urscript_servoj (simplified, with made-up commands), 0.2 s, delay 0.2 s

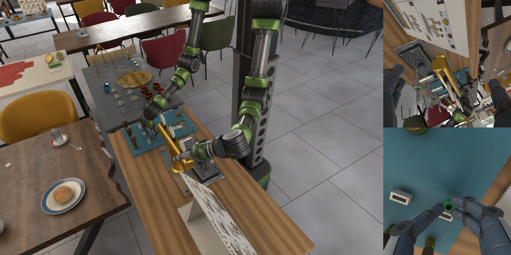R joints -15 16 57 -41 -72 -85, 553 -164 28, 0 1 -100, -39 92 1, 10, tips 0 -13 146, 12 14 147, -12 13 147. L joints 34 22 84 65 -91 133, 583 360 293, 7 -54 -84, 83 -44 35, 126, tips 0 75 146, 12 -74 147, -12 -74 147. Torso joints 755. Base. Camera 893 893 1003, -39 -65 -66, -82 57 -8
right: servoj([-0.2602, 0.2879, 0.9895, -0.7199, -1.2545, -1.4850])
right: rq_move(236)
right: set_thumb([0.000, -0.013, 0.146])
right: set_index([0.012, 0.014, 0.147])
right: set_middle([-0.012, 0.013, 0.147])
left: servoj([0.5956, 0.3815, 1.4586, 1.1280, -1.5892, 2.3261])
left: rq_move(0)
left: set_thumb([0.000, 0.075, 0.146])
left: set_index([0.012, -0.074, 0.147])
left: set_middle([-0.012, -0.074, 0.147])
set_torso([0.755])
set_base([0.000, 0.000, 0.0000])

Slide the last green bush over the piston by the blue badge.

right: servoj([-0.2699, 0.2368, 1.1398, -0.7014, -1.2913, -1.6092])
right: rq_move(255)
right: set_thumb([0.000, -0.006, 0.143])
right: set_index([0.012, 0.009, 0.145])
right: set_middle([-0.012, 0.008, 0.145])
left: servoj([0.5960, 0.3805, 1.4605, 1.1282, -1.5898, 2.3265])
left: set_thumb([0.000, 0.075, 0.145])
set_base([0.000, 0.000, 0.0001])
